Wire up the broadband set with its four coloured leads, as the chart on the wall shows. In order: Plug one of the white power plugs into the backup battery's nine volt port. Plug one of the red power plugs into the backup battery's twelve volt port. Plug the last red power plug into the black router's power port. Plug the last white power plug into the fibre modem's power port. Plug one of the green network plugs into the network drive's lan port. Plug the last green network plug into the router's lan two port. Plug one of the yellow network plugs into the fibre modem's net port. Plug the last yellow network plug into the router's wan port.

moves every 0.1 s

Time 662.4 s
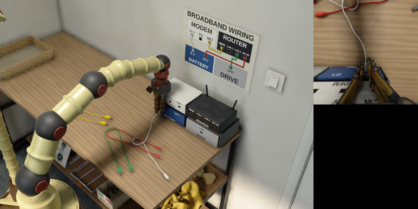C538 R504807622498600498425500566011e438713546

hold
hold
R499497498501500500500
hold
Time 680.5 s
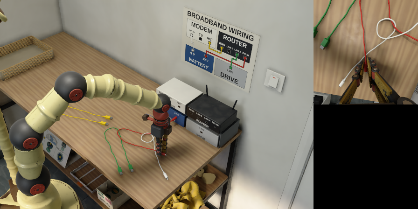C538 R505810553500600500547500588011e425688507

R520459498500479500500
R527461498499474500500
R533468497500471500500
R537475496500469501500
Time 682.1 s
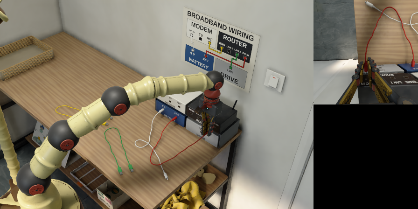C538 R558788561500600500427499568011e461711518

hold
hold
hold
hold
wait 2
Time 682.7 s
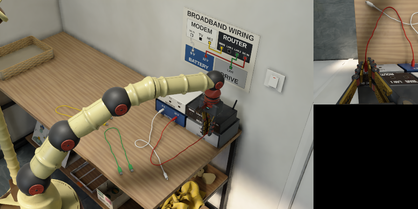C538 R558788562499600500427499568011e462711518

R500498500
R501498501500499499500
R502498502
R502498503
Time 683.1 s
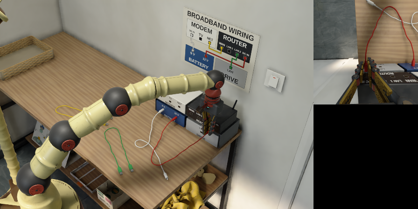C538 R559788563500600500426500567011e462712518

R503497503
R503498502
R503498502
R502498503
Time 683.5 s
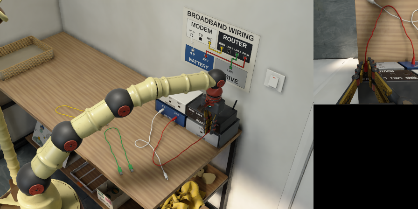C538 R561788564500600500426500567011e464714520

R503498503
R503498503
R503498503
R503498504
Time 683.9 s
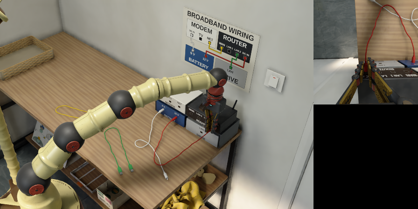C538 R562788566499600500426500567011e466717521

R504498504
R504498505
R505498506
R506498507
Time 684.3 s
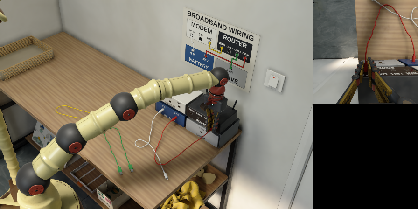C538 R563788567499600499426500567011e468721522

R506498506
R499498499
R498498498501500498500
hold
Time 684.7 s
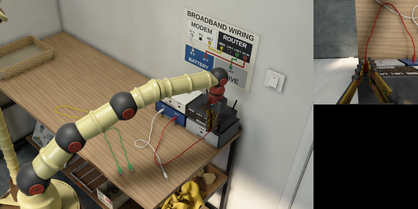C538 R563788567500600500426500567011e467720522

R498497499
hold
hold
R498497499501500499500
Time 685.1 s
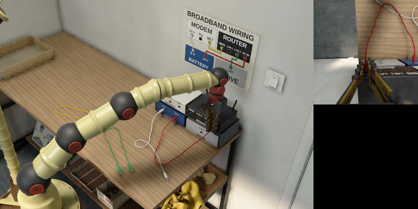C538 R563788567500600500426500567011e467720522

hold
hold
R498498499
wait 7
R498498499500500500515
R498498499500500500514
hold
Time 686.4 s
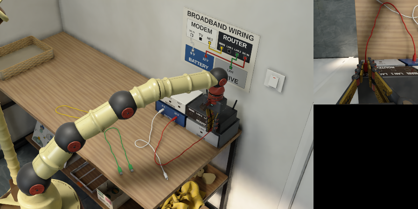C538 R563789567500600500426500567011e466718522

hold
hold
hold
hold
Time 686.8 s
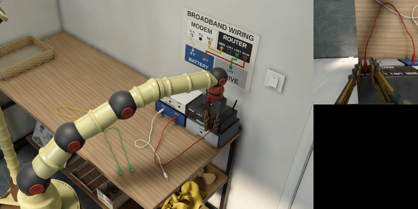C538 R563788567500600500426500567025e466718522

R497494496
R494486493
R489478488502504496500
R484476485505509492500
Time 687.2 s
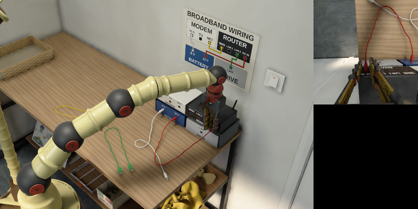C538 R561784565502600501427501569025e463713519

R479475482507513488505
R476481481508516487500
R474488480509518486500
R471495479511520486515
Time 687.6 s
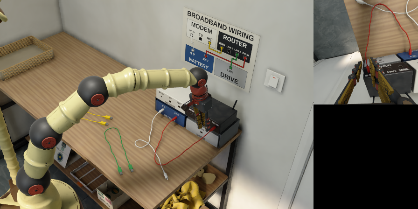C538 R552777557522597510445504584025e440692508

R468498477514523487500
R466500475516526488519
R466500474517528491500
R465501474518529495500
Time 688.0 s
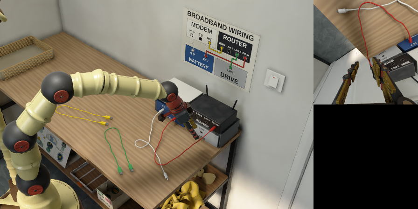C538 R538777547544588518479491597047e415681496

R466501475518529499500
R466501475517530503500
R467502475516530507500
R469505475514530511500
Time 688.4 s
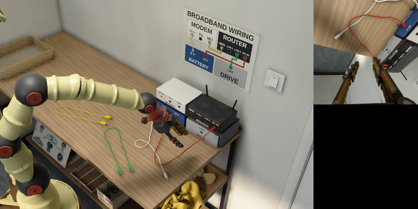C538 R524777537551584519522466591046e398677489

R471511476511530516500
R475518480508530519500
R480524483505529522500
R486529486502528524500
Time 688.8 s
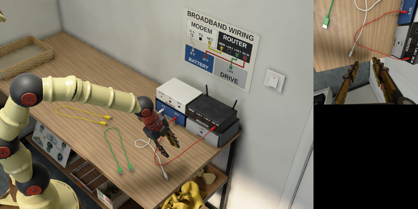C538 R513785528535593512566467567046e398677489

R491533490499526525500
R493536493497524523500
R495535494497520518500
R495529495497514512500
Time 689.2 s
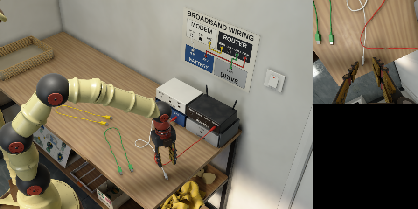C538 R510800525506600502592494539046e417681494

R495520496498507506500
R496512498499503502500
R498505498
R499502499
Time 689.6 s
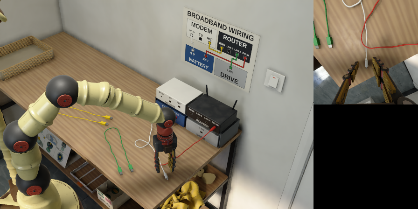C538 R509807524500600499595500532046e421684496

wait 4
Re514486504
hold
hold
R501503499501500500475
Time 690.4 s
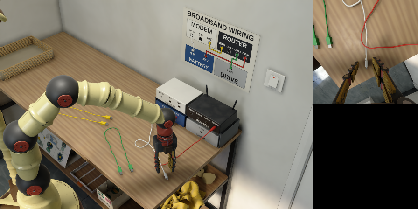C538 R509807524500600499595500533047e422684496

R501507500501501501500
R501512500
R501515500
R500514500
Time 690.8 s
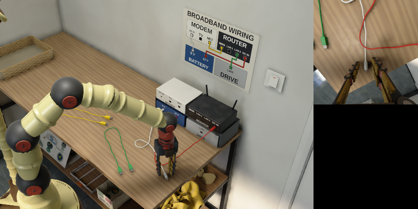C538 R510813524499600500595501532037e425686497

R499509499500500499460
R499504499
R499501499
R500500500
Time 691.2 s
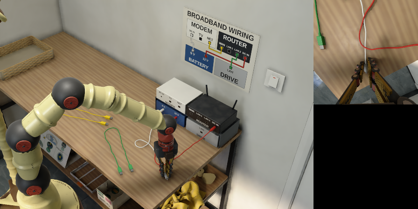C538 R510815524500600500595500532011e426687497

hold
hold
R495494498
R489487498501498500500
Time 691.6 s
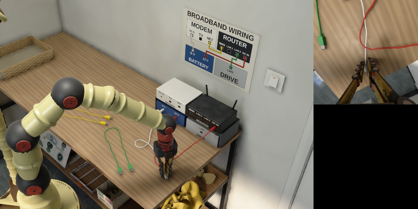C538 R509814524500600500595500532011e425686497

R478479499501494500500
R468476502500489500500
R458479507500484500500
R453484512500481501500
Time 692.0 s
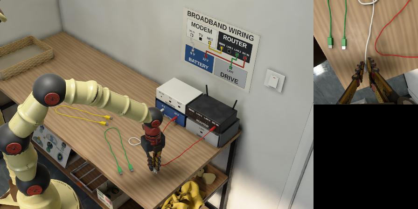C538 R494806526501600501587499549011e412681494

R454487520500478501500
R458488528500476501500
R467487536500474502500
R476486541500473502500
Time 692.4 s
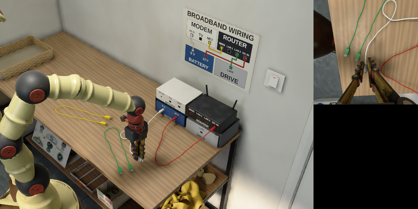C538 R478801539500600500565500576011e400678493

R485485545500473501500
R488484546501472501500
R491484547501471501500
R492484546501471501500
